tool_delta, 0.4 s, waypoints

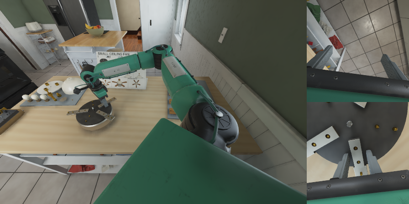R -313 470 457, 0 100 0, -72 0 69, 38. L -614 207 -216, 0 100 0, -58 0 -82, 110. Base. Head -55 45. Camera 572, 0 71 71, 100 0 0

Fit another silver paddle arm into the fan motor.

R494497469500500500500 L500500500 B500500500
